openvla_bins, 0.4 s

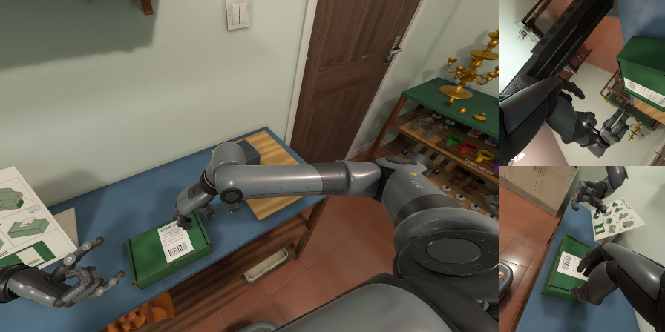R -144 153 571, -1 68 74, -97 17 -16, 31, tips 17 23 123, 26 70 124, 6 71 124, -13 41 67. L -309 203 443, 75 -51 41, -63 -73 25, 48, tips 17 -2 123, 28 -90 125, 6 -44 75, -13 -41 67. Base. Camera 1447, 0 -68 -73

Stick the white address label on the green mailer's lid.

179 95 141 128 128 128 83 128 128 128 128 128 128 128 128 128 128 128 128 128 128 128 128 128 128 127 128 128 128 128 128 128 128 128 128 128 128 128 128 128 128
